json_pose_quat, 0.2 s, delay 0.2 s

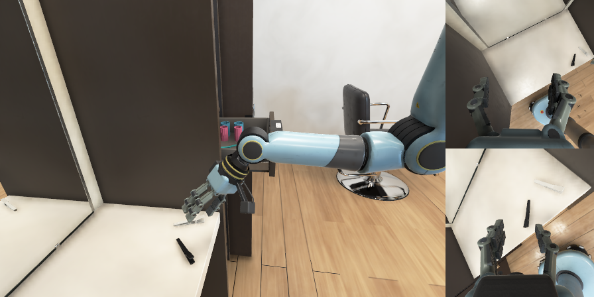R 502 -239 858, 59 7 -81, -56 -69 -47, 60. L 639 224 1119, 43 -30 -85, -51 -86 4, 104. Camera 343 207 1244, 18 -89 -41, -98 -17 -5
{"right": {"position": [0.502, -0.239, 0.858], "rotation": [0.153, -0.878, 0.365, -0.271], "gripper": 0.060}, "left": {"position": [0.639, 0.224, 1.119], "rotation": [0.092, 0.930, -0.250, 0.253], "gripper": 0.104}}

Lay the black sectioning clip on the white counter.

{"done": true}
